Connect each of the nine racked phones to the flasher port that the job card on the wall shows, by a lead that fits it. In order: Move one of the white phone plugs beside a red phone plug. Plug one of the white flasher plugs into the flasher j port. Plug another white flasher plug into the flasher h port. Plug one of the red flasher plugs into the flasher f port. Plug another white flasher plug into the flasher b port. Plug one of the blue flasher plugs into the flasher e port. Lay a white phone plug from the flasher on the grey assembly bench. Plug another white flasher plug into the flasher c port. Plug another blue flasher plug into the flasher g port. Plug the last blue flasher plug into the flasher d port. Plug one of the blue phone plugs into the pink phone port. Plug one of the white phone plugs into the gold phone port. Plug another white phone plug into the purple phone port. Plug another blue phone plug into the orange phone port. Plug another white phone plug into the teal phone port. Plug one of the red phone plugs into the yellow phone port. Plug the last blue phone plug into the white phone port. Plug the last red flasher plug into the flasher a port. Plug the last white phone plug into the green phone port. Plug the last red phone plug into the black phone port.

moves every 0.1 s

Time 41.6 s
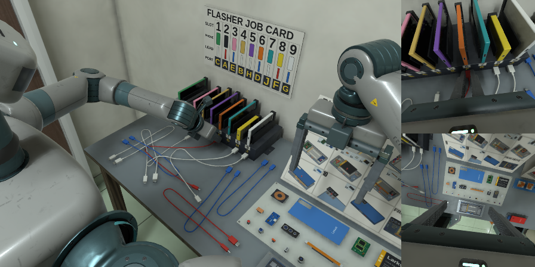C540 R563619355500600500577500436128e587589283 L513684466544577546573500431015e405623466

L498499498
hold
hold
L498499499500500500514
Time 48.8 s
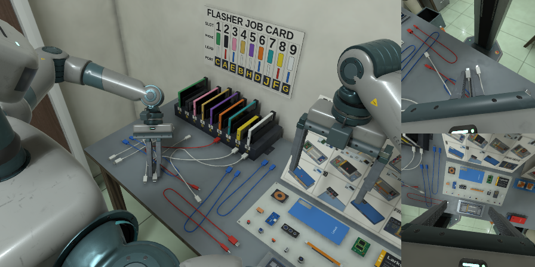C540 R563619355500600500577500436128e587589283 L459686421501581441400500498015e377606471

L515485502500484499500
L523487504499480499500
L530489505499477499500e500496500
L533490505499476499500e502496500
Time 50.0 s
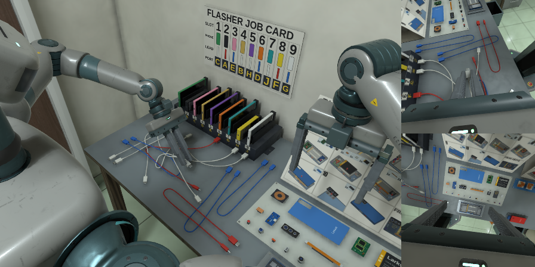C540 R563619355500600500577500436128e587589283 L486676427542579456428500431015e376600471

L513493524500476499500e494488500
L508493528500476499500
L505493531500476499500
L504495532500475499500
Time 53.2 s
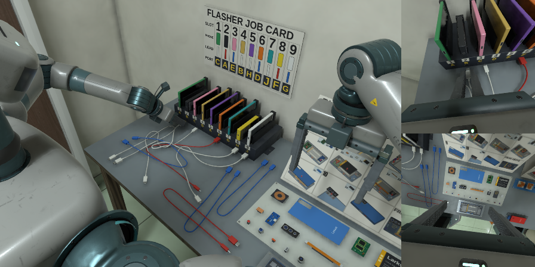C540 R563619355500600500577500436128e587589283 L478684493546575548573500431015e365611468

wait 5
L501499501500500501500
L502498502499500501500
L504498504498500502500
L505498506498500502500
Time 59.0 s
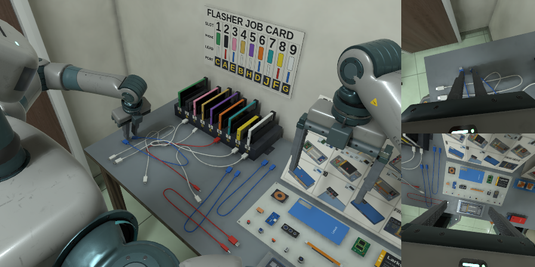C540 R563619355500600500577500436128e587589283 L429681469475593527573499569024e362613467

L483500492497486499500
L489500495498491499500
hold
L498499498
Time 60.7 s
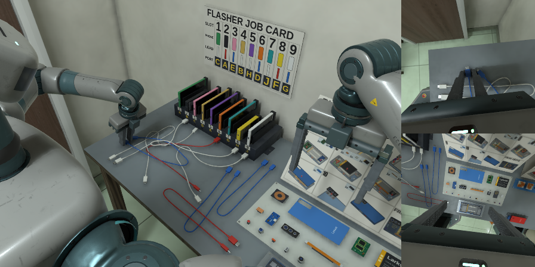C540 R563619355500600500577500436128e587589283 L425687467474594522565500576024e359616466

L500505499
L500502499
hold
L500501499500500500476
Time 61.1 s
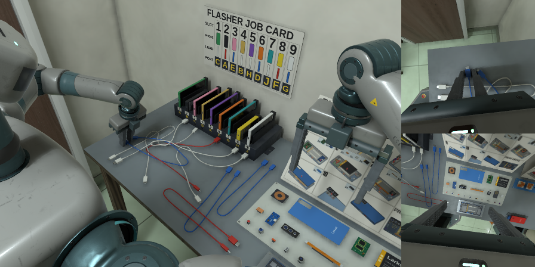C540 R563619355500600500577500436128e587589283 L425687467474594522565500576019e359617465

hold
hold
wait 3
L501493499500504499500
L504484498500509499500
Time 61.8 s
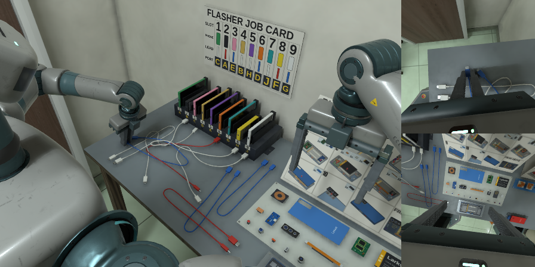C540 R563619355500600500577500436128e587589283 L425687466474594523566500575015e359617465

L510476496500515500500e505488504
L515472494500520500500e510485505
L519471494500523500500
L521471494500524500500
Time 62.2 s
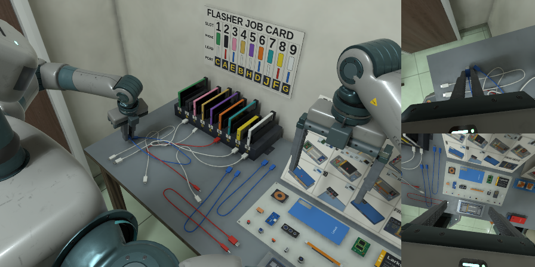C540 R563619355500600500577500436128e587589283 L429679465480594528580500560015e361612467

L522471494500525500500
L522471493500525500500e512480506
L521472493500525500500e513475505
L522473493500525500500e511475505
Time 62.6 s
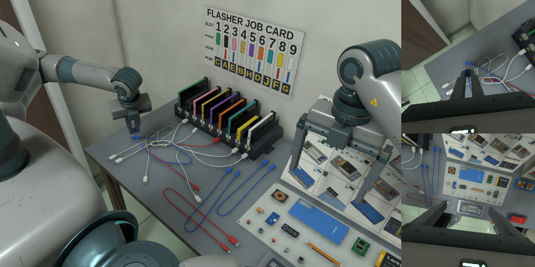C540 R563619355500600500577500436128e587589283 L436671464487594532593500538015e364606469

L524477494499525500500
L527483493499525500500
L530491494500524500500
L533497494500524500500
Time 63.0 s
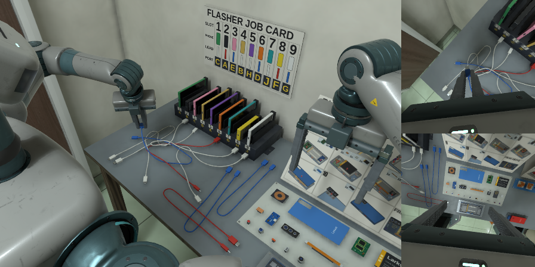C540 R563619355500600500577500436128e587589283 L446663461498594534600500506015e368601470

L535500494500525500500
L536502494500525500500
L536502494500525499500
L536503494500525499500
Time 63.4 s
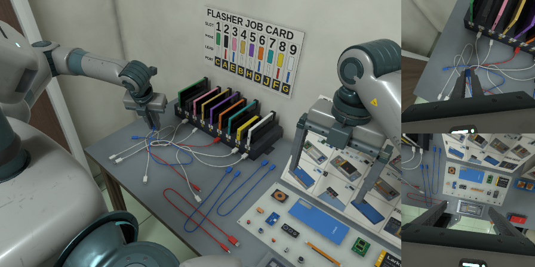C540 R563619355500600500577500436128e587589283 L458664460507594533597501477015e375602471

L536503494500525499500
L536503494500525499500
L536503495500525499500
L537504496500524499500
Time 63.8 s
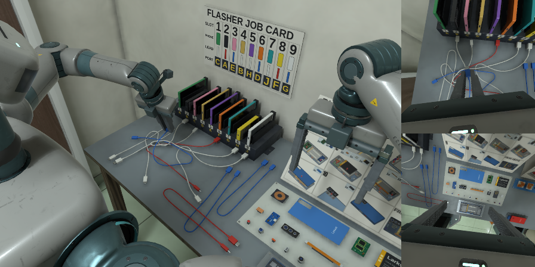C540 R563619355500600500577500436128e587589283 L469665458516594530588500453015e381603471

L538508499501520499500
L540514504501516499500
L542521511500511500500
L543527517500506500500
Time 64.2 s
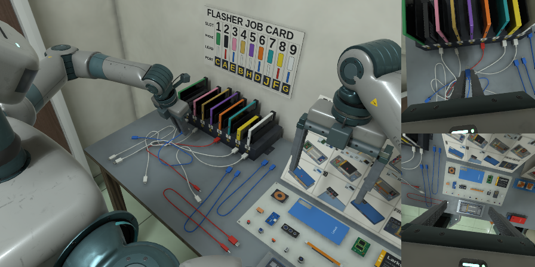C540 R563619355500600500577500436128e587589283 L484670459522594525574500433015e389606471

L541529520
L537530520
L529527518
L521523515
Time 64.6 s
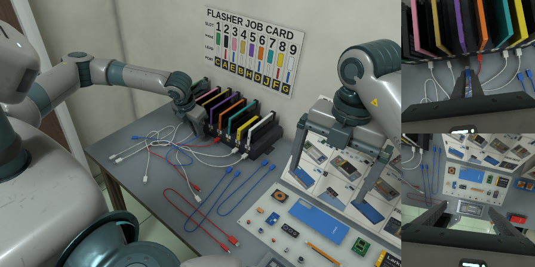C540 R563620355500600500577500436128e587589283 L496679465522594524572500431015e400612470

L513517511
L507510507
L502505504
L500502502
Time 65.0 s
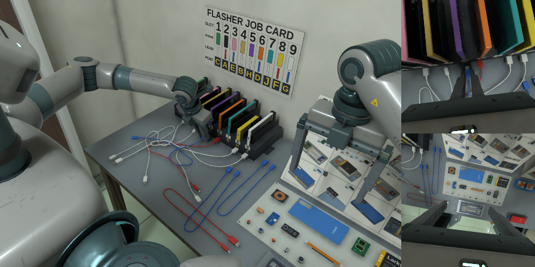C540 R563619355500600500577500436128e587589283 L501685469523594525572500431015e402614469

hold
L499500500
hold
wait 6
L500499501501501499500
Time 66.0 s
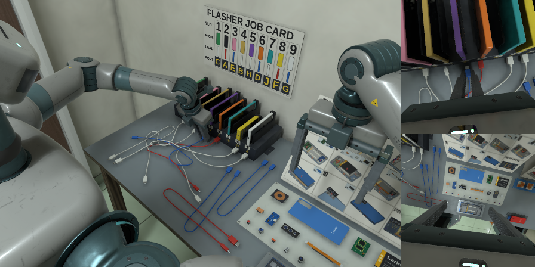C540 R563619355500600500577500436128e587589283 L502685469523594525573500431015e402615469

L501499503502501498500
L503499505503502497500
L505499507503502497500
L506499508
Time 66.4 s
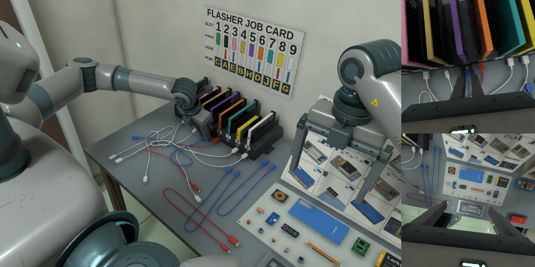C540 R563619355500600500577500436128e587589283 L503685471526593527571500430015e402615469

L507499509
L507499508
L508499509
L508499508
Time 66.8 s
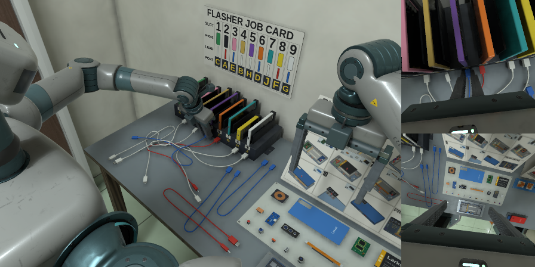C540 R563619355500600500577500436128e587589283 L505685473526593526571500429015e403615469

L507499508e505498499
L505499506e502497500
hold
L503499504
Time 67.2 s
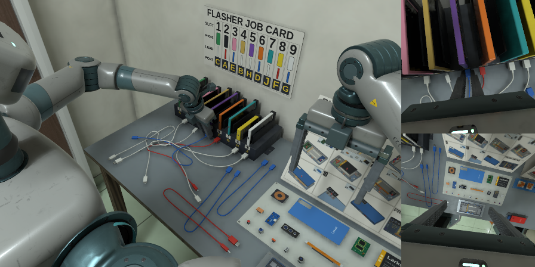C540 R563619355500600500577500436128e587589283 L505685473525593526571500429015e404614469

L501499502
L499499500
L498499498
L498499498501500498500
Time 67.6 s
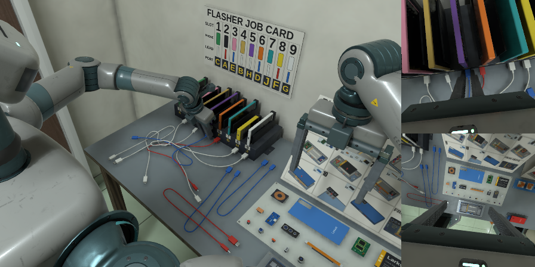C540 R563620355500600500577500436128e587589283 L505685473526592527571500430015e403614469

hold
hold
hold
hold
L498499498500500500515
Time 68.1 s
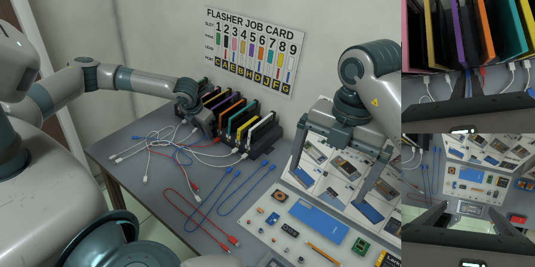C540 R563619355500600500577500436128e587589283 L505685473527592528571500430015e402615469

L498499498500500500509
hold
hold
L499498500
L498493498499500501500
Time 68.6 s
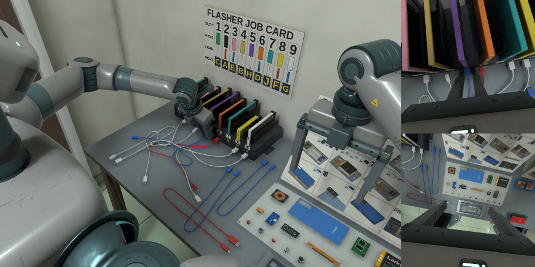C540 R563619355500600500577500436128e587589283 L504685473527592528571500430024e402615469

L496486497499499501500
L491481499500497500500
L486481504502494499500
L481488513506491496500
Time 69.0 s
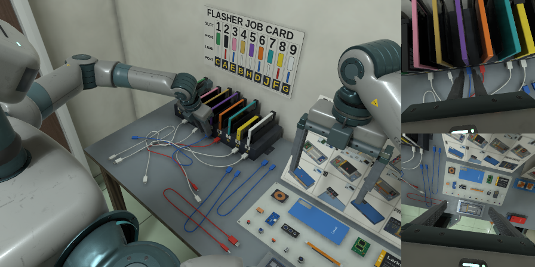C540 R563619355500600500577500436128e587589283 L503681473526592528572500431024e401612469

L478495521509489493497
L476502525512488491500
L477503525512489490500e473509500
L482503519510491492500
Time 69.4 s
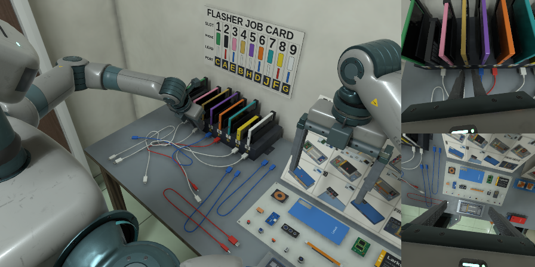C540 R563619355500600500577500436128e587589283 L496680479529587541581501441021e392615470

L488501513507494494500
L493501506504496497500
L496500504
hold
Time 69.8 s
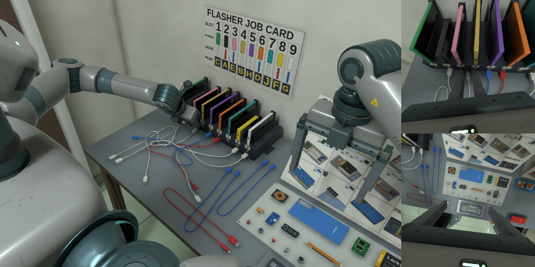C540 R563619355500600500577500436128e587589283 L492680484531581550585500447021e389616470

hold
hold
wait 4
L499504499
L499508499
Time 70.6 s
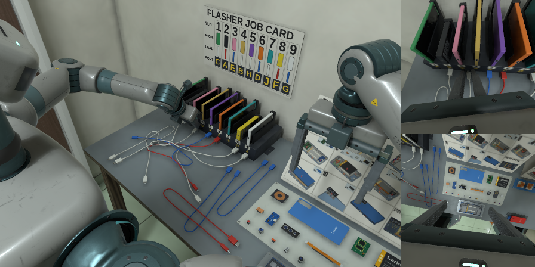C540 R563619355500600500577500436128e587589283 L492680484531581550585500447021e388616470

L499513499
L499514499
L499512499
L499508499
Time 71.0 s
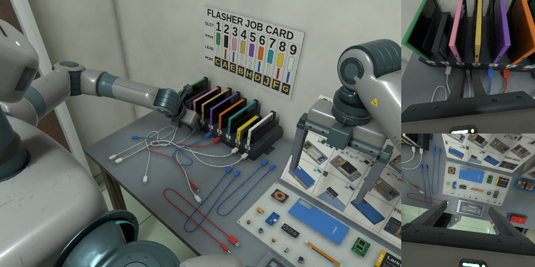C540 R563619355500600500577500436128e587589283 L492685484531581550585500447021e389619469

hold
hold
hold
L499499500500500499479
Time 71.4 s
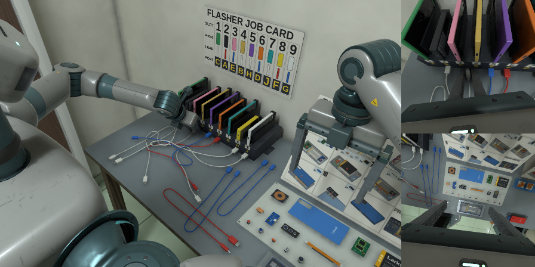C540 R563619355500600500577500436128e587589283 L492686484531581550585500447021e389619469

hold
hold
hold
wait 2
L499496496500503500500
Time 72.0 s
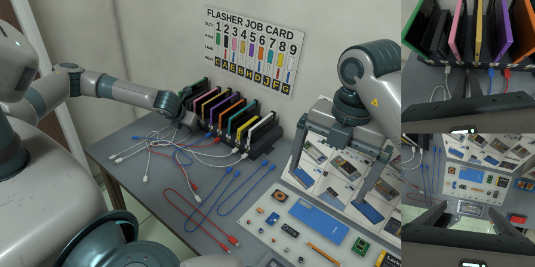C540 R563619355500600500577500436128e587589283 L492686484531581550585499447012e388620469

L499491493500506500500
L500483486500512500500
L500476481500517500500
L501471476500521500500e482479504
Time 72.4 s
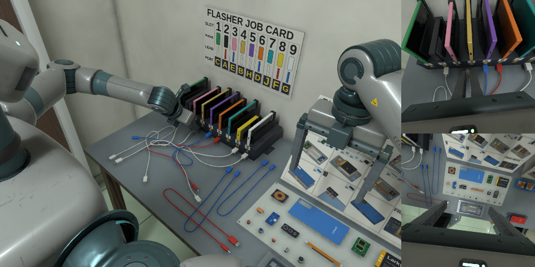C540 R563619355500600500577500436128e587589283 L492682480537581546578500438012e385617469

L500470475500523500500
L501472474500524500500
L500475475500525500500
L501479476500525500500
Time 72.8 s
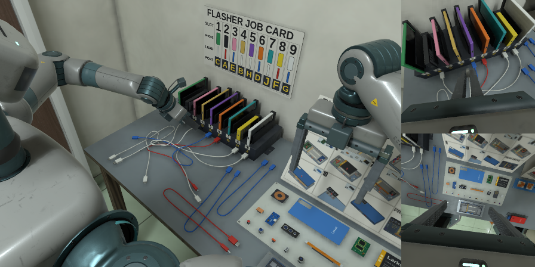C540 R563619355500600500577500436128e587589283 L492672471549581533555500417012e378610470

L500484477499525500500
L500489478499524500500
L500493479499524500500
L500496480500524500500e490489500
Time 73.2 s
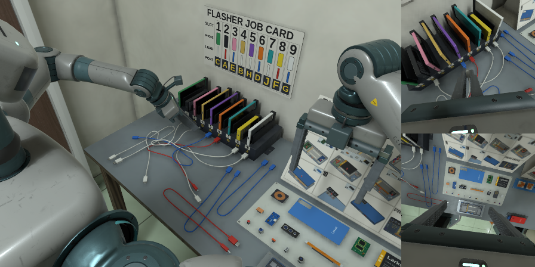C540 R563619355500600500577500436128e587589283 L493668464556581517530500404012e373606470

L500498481500525499500
L500499480500525500500
L501499480500525500500
L501499480500524500500
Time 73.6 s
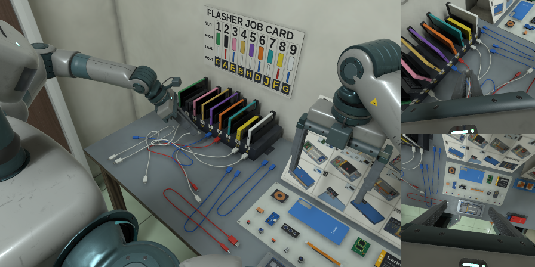C540 R563619355500600500577500436128e587589283 L493668458559581503504500400012e370603470

L500499481500524500500
L500499480500524500500
L500499480500525500500
L500501479499525500500
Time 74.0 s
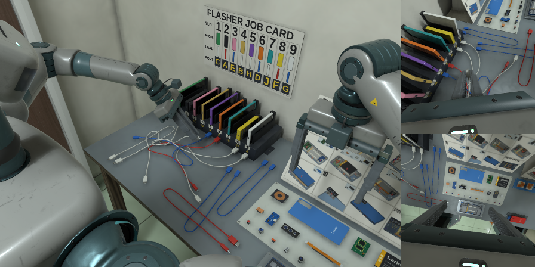C540 R563619355500600500577500436128e587589283 L493668451556581484473500404012e371602470

L500504478499525499500
L500509476500524499500
L501514474500524500500
L501521472500524500500e522512501
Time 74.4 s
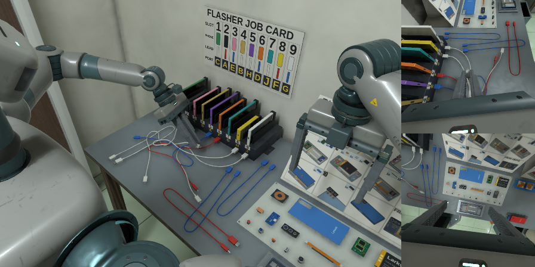C540 R563619355500600500577500436128e587589283 L494672443550581468447500415012e375605470

L501525470500525500500e526516500
L500530469500524500500e527519499
L500531469500522500500
L500526477500516500500
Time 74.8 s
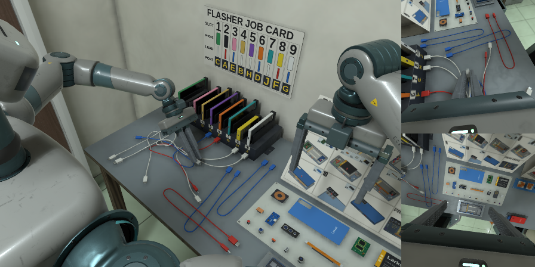C540 R563620355500600500577500436128e587589283 L494682433539581456426499433012e383611470

L500519486500510500500
L499510493
L499504497
hold
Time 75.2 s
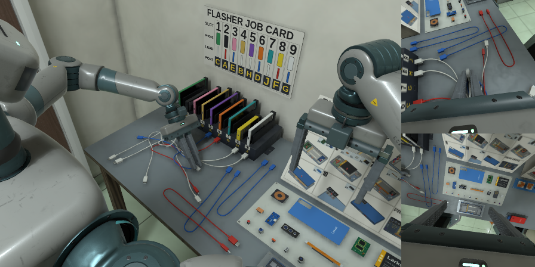C540 R563619355500600500577500436128e587589283 L494686431536581453422499438012e387614470

hold
L499500499500500500514
L499500499500500500509
hold
hold
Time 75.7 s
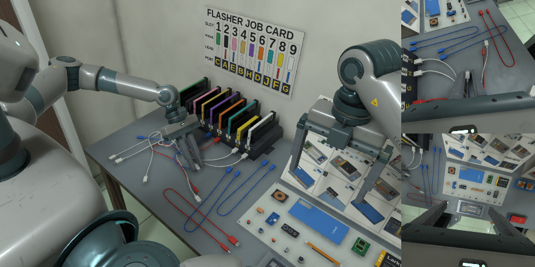C540 R563619355500600500577500436128e587589283 L494686430536581453422499438021e387614470

L499497500500501499500
L497490500500504499500
L493484501500508500500
L482484503499514500500
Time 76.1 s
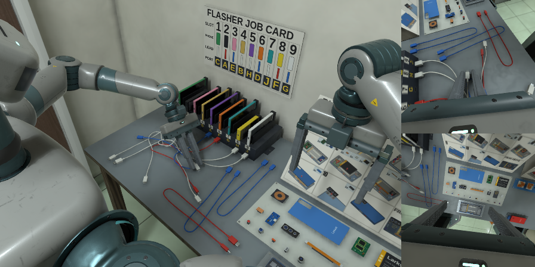C540 R563619355500600500577500436128e587589283 L494685430536580452420500440021e387614470

L472489504499519500500
L463495505498523500500
L460497506498525500500e496499500
L459498506498525501500
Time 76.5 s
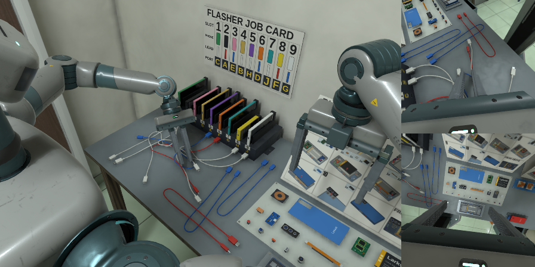C540 R563619355500600500577500436128e587589283 L483681432522580444407499462021e384613470

L459498506498525501500
L459498506498526501500
L459498506498526500500
L459499506498526500500
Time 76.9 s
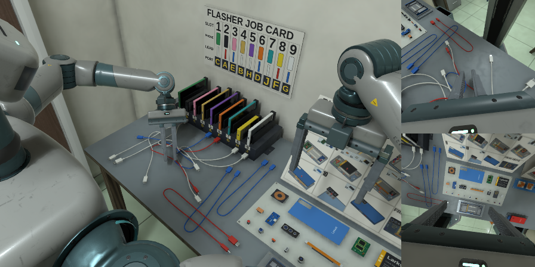C540 R563619355500600500577500436128e587589283 L470681434504578438400498491021e383613470

L459499506498525501500e503496501
L459499506498525501500
L459498506499525501500
L459498506499526501500
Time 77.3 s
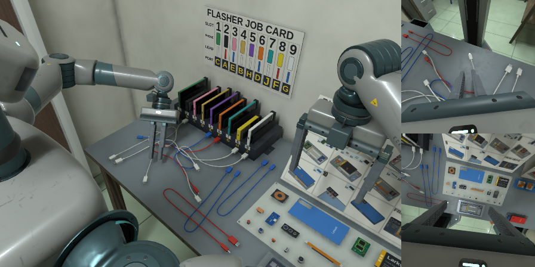C540 R563619355500600500577500436128e587589283 L456681437486577438402498520021e382612470

L459498506499526501503
L459499506498526501500
L459498506498525501500
L459499506498525501500
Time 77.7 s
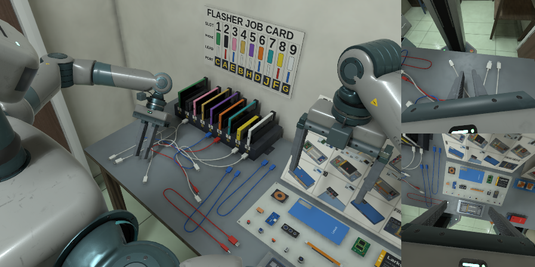C540 R563619355500600500577500436128e587589283 L444680439469576443411498545024e381612470

L460498506498525501500e495496500
L461499506498525500500e496490501
L463498506498524500500e498484502
L470498505499519500500e498484502
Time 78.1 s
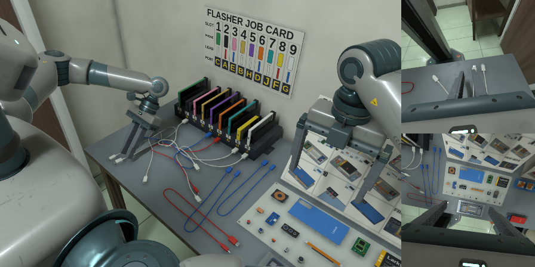C540 R563619355500600500577500436128e587589283 L429680441452575454430500572024e378609470

L479498503499514501500e502486502
L488499501e505488502
Le505492501
L498499500500501500500
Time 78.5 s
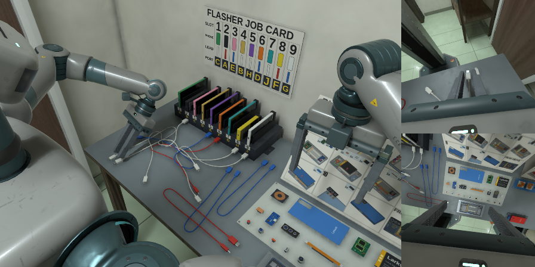C540 R563620355500600500577500436128e587589283 L424680442446574459440500580024e379604471

L499499500
hold
hold
hold
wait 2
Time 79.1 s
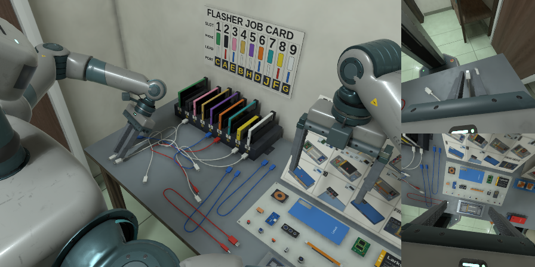C540 R563619355500600500577500436128e587589282 L424680442446574459440500580024e379604471

L499504498
L499508497501501500500
L499513497
L499515497501501499500
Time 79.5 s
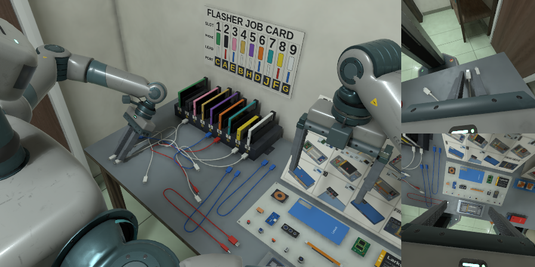C540 R563619355500600500577500436128e587589282 L423683441446574460441500580024e379605471

L499514498
L499510499
hold
L500502500500500500500
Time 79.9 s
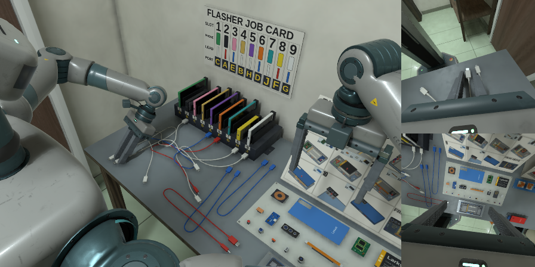C540 R563619355500600500577500436128e587589282 L423686441446575461441500581024e379607471

hold
L500500499500500500476
hold
L499501499
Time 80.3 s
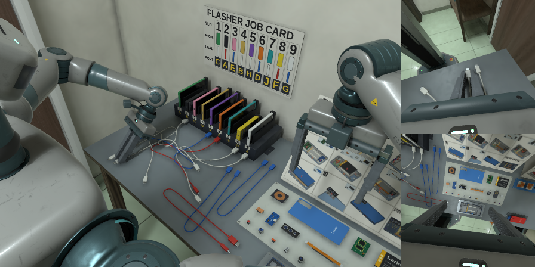C540 R563619355500600500577500436128e587589282 L424686441446574460441500581015e380607471

hold
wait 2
L499494499500494500500
L501488499500488500500e490493500
L504484500500482500500e486491500
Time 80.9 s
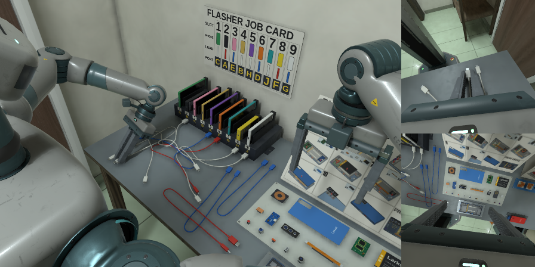C540 R563620355500600500577500436128e587589282 L424685441448574458437500577015e378606471

L507485500500479500500e487491500
L510488500500477500500
L510489500500476500500
L511489500500475500500
